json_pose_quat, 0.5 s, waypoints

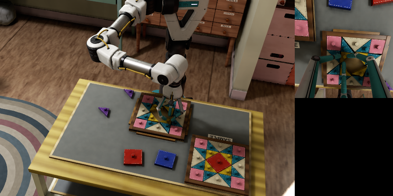R 555 -148 872, 0 0 -100, -72 -70 0, 23, tips 0 -18 200, 16 9 200, -16 9 200. Base. Camera 1579 -434 1992, -71 13 -69, 13 99 5
{"arm": {"position": [0.555, -0.148, 0.872], "rotation": [0.001, -0.921, 0.389, -0.001], "gripper": 0.023, "thumb": [0.000, -0.018, 0.200], "index": [0.016, 0.009, 0.200], "middle": [-0.016, 0.009, 0.200]}, "base": [0.000, 0.000, 0.000]}

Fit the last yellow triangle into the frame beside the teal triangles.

{"arm": {"position": [0.555, -0.148, 0.892], "index": [0.015, 0.009, 0.200]}, "base": [0.000, 0.001, 0.000]}
